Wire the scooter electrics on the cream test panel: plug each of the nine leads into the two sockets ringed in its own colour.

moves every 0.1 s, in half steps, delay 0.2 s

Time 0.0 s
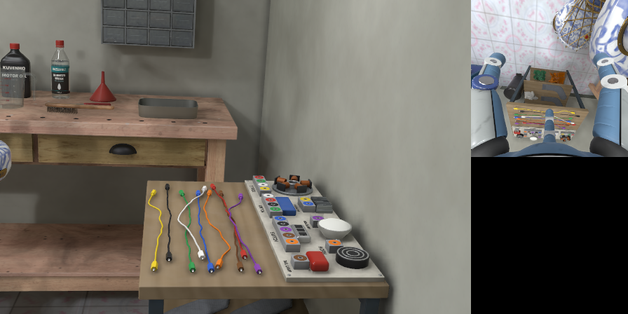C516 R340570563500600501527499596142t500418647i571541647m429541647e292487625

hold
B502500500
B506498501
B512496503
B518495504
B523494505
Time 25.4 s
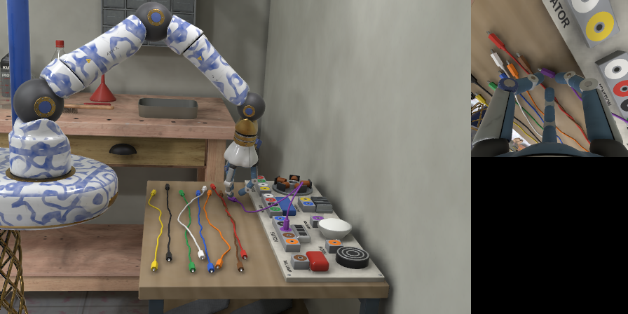C516 R505633635489598519550522416022t500481647i516510647m484510647e448522620

hold
R502500501500486500500
R505502503500474500500
R507504504501470503500
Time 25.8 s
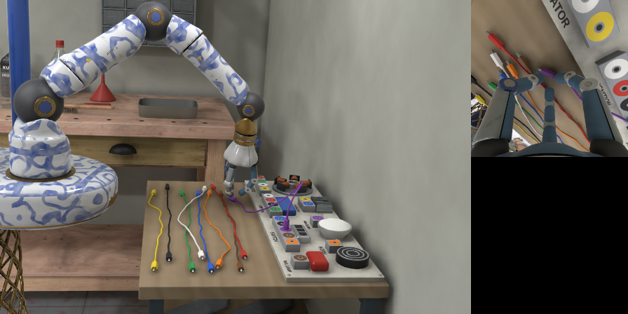C516 R506633635488598518553522418022t500481647i516510647m484510647e448523620

R507504504502472501500
R501510503500482500500
R498516503
R498518503
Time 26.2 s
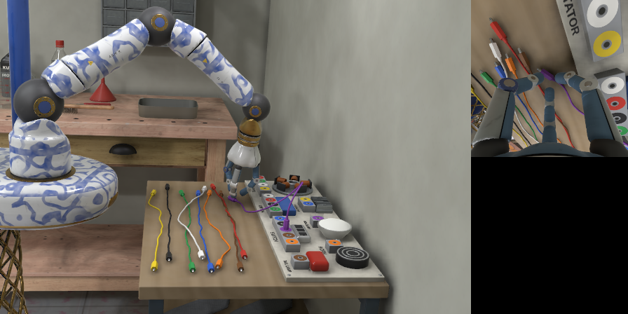C516 R506634636485597516568522430022t500481647i516510647m484510647e451526620

R496518502
R493514503
R492506505
R491506506
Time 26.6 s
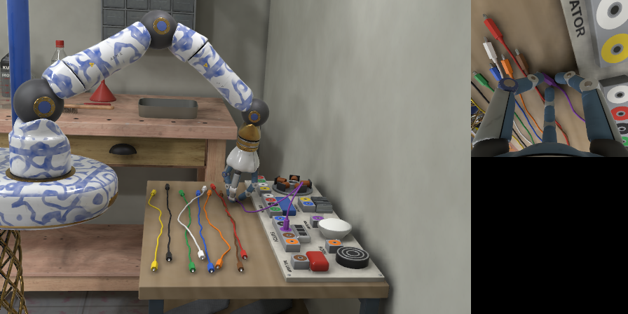C516 R506637637485598516568522430021t500482646i516510647m484510647e452527621

R490508508t500500501i498499500m503498500
R493508507502500504500t500503501i496497500m505497500
R495510504507500507500t500498501
R496510502511500509500i496497500m505497499
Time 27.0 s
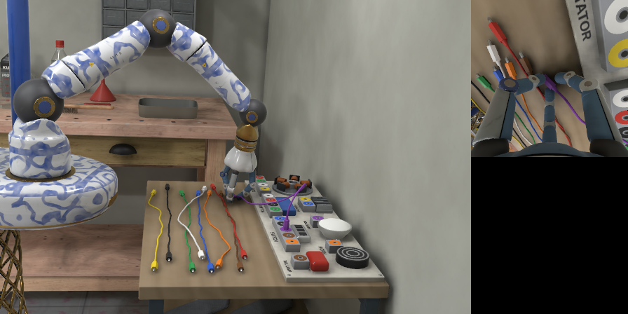C516 R504637638483597517568524430017t500485645i515509647m485509647e451527621

R495510504510500511500i495498500m500500499
R494504506506500509500t500499501i499500500m501499500
R495494504504500505500t500510496i490495495m510494495
R496478502t500518491i482490488m521488487
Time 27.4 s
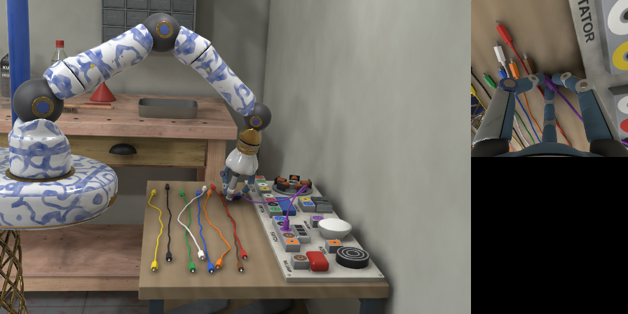C516 R504638639478595523566532432015t500482646i511506647m487507646e454529618

R499466502t500522488i475486481m527485480
R500474500t500517490i475487481
Rt500515491
Ri475488482
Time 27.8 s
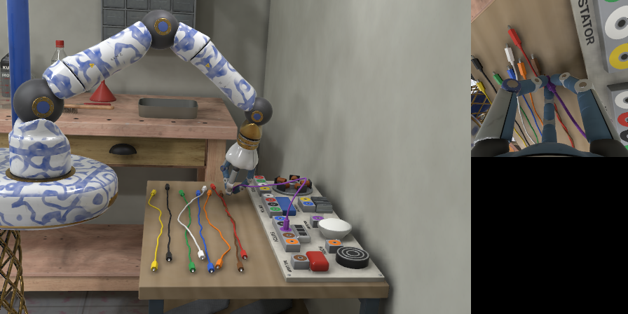C516 R503633639477594524566533432006t500489644i511504645m490505645e453526617

hold
hold
hold
R502488497499496497500
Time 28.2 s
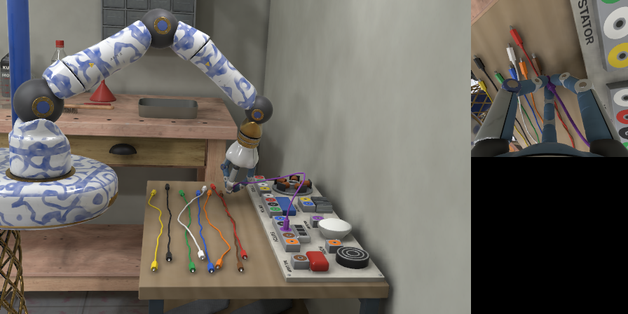C516 R503633639477594524566533432006t500489644i511504645m490505645e453526617

R509472494498492492500
R519456484495484485500e478474505
R529448476493478481500
R543450465490476478500i475489482m525487482
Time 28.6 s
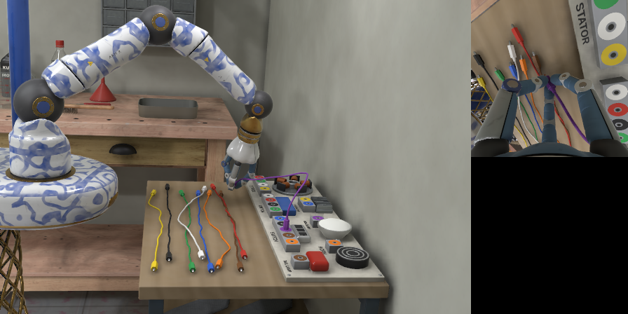C516 R505627637481596521572528436006t500489644i511504645m490505645e450523617

R552456454491474476500
R557466450491474476500
R562470449492474474500
R562476449491472473500
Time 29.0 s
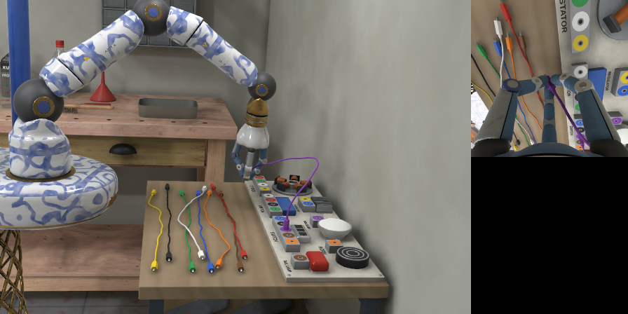C516 R516618628495599512586510450006t500489644i510504645m490505645e448518615

R562482446491472473500
R563488445491474476500i474490482m525488482
R563494445491474476500
R563498445491474473500
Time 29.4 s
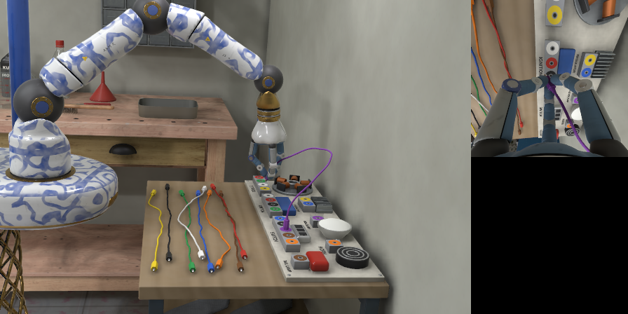C516 R531614616512599507595490469006t500489644i510505645m490505645e450518610

R564498446491474473500
R565502444491474473500
R563508445492474474500
R558516449492474474500
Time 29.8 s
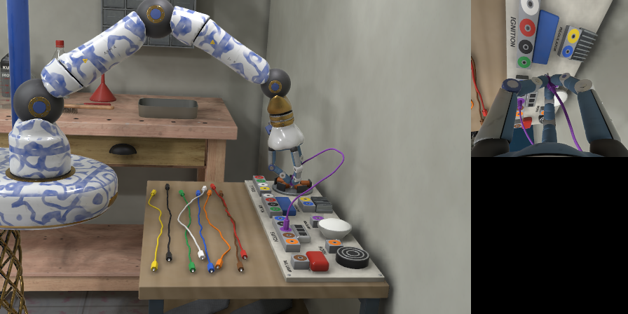C516 R545614604530595505595471490006t500489644i510505645m490505645e453520604

R549526455493478477500
R535536470494484482500
R521544482497488489500
R510538492499494494500
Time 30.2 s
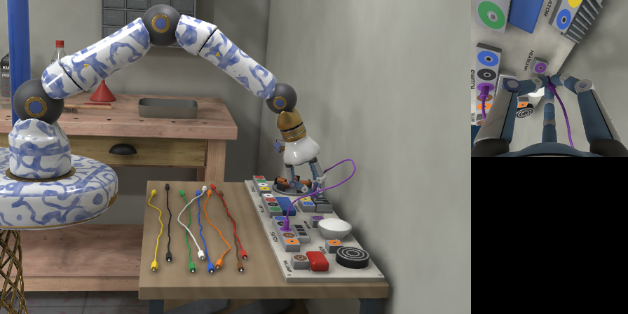C516 R557619595544590506589456507006t500489644i510505645m490505645e458524595

R502524497
R499510502
hold
hold
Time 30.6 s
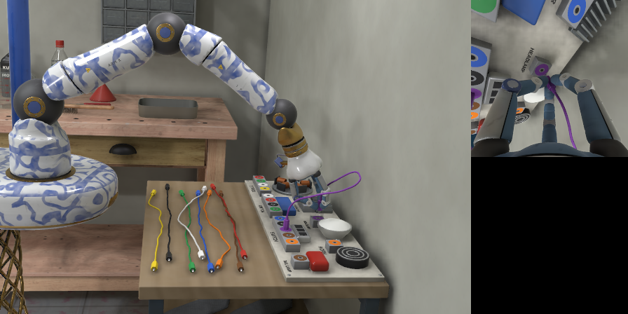C516 R558624593546589506588454510006t500489644i510505645m490505645e460527593

Ri473490481m526488482
hold
hold
R494508501499500497500
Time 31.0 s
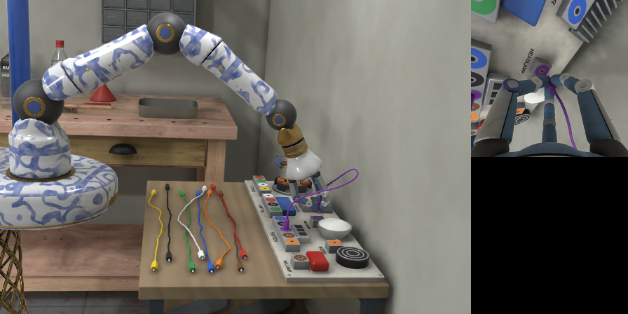C516 R558625594546589506588454510006t500489644i510505645m490506645e460527593

R491514504
R494514501498500499500
R504510498
R504508498
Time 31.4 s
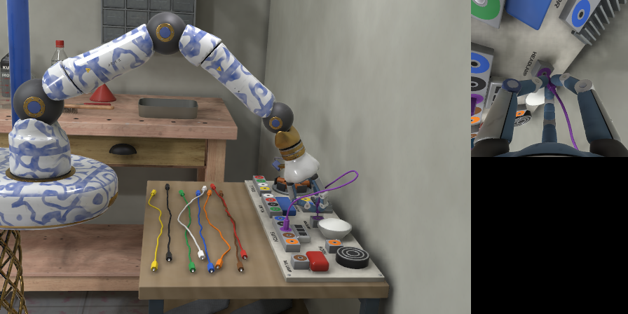C516 R557627594547588506588453510006t500489644i510505645m490506645e460527594

R501508498
R500510500
R500512500
R500512500t500513493m526488481
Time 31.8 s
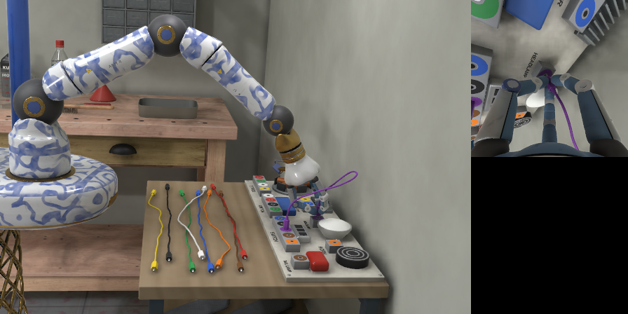C516 R558628594547588505587453510006t500490643i510506645m490506645e461528594

hold
hold
R500514500t500516491i469487476m530485476
R503520499t500520487i465484469m535482469
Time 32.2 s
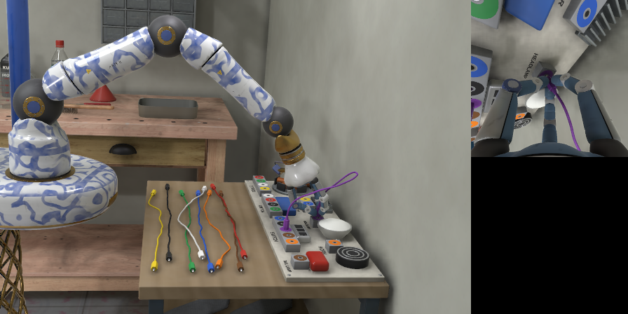C516 R558628594547588505587452510006t500490643i510506645m490506645e461529593

R502524501i465483468m535482468
R501526503t500520487i464483467m535481467
R499524502t500521486i467479469m533479468
R500520500
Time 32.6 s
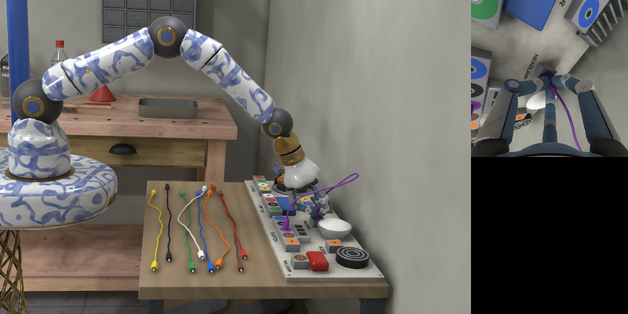C516 R557630594548588505587452510005t500492642i509507645m491507645e462530593

hold
R502516501
hold
hold
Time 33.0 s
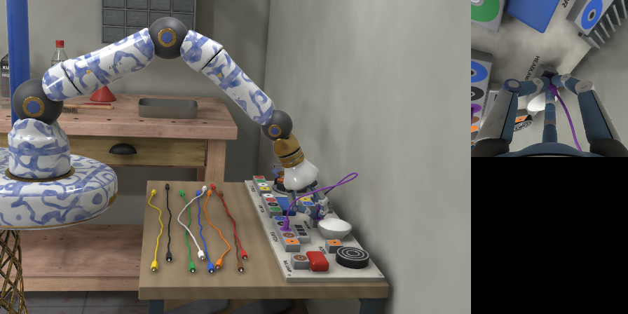C516 R557630594548588506587452510005t500492642i509507645m491507645e462530593

hold
R500510500
R500504500t500516490i473484479m527483478
Rt500506497i490494494m510494494
Rt500499500i500501500m500501500
Ri501501500m499501500
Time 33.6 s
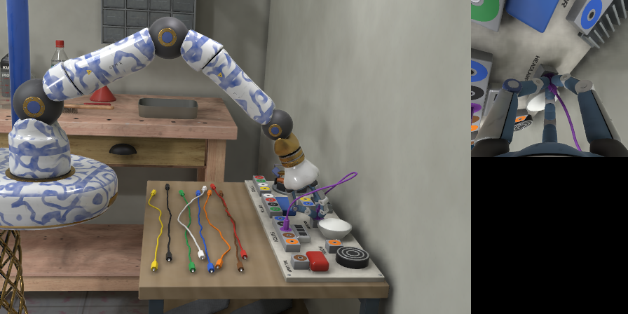C516 R557630594547588506587452510006t500491642i510507645m490507646e461529593

R500504500t500498500i501500500
Rm499500499
Ri500500499
hold
Rt500497500i501500499m499500500
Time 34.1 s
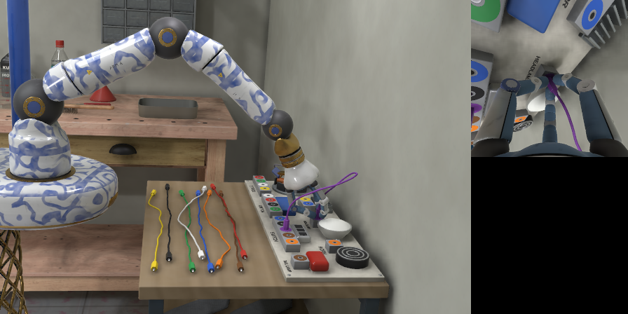C516 R557631594547588506588453510011t500490642i512509645m488509645e461530593

R497494501t500496500i502501499
R496486500t500495501i502501500m499501500
R482470498t500487503i509505501m491505501
R470458495t500486504i511505502m489505501
R458444495m490505500
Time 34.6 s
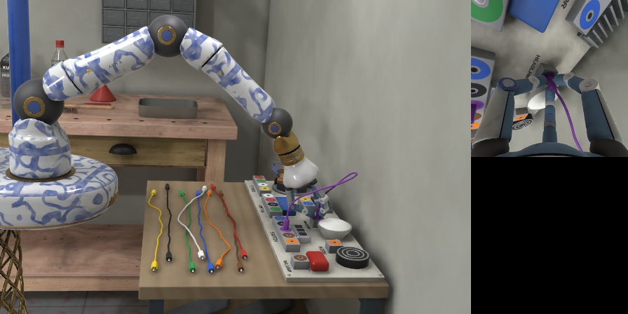C516 R556627593547588505588453510019t500483643i515510645m485510646e460526593

R455434493m494502500
R461418495t500498501e448440508
R469406497t500498501
R473398502502504504500i501501500
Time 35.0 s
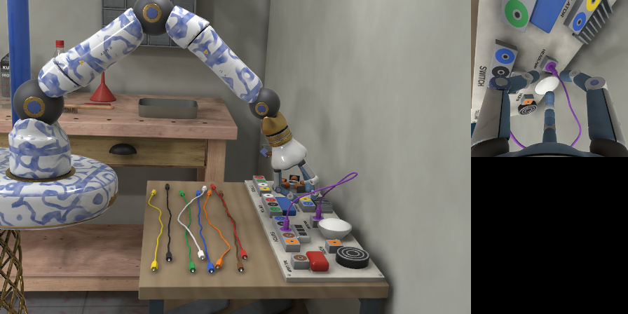C516 R547613592547588506587452510040t500472646i524514647m475514646e450513593

R476396509503508507500
R475404522505514510500
R471420536508520514500t500503500i497498500m502499500
R463458552509524515500t500505500i496497500m504498500
